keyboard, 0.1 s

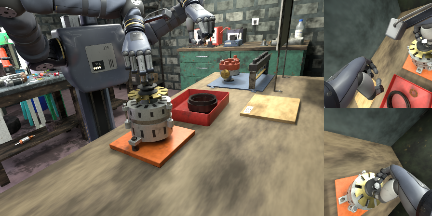R -57 137 574, 0 100 0, 13 0 -99, 27, tips 15 26 124, 24 68 125, 6 67 125, -10 39 64, -22 39 59. L 115 72 711, 0 100 -1, -40 1 92, 7, tips 18 -32 107, 18 -63 108, 6 -43 74, -10 -40 66, -21 -39 60. Camera 345, -3 37 93, 100 9 0

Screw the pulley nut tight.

R> a1 q12 L> x1
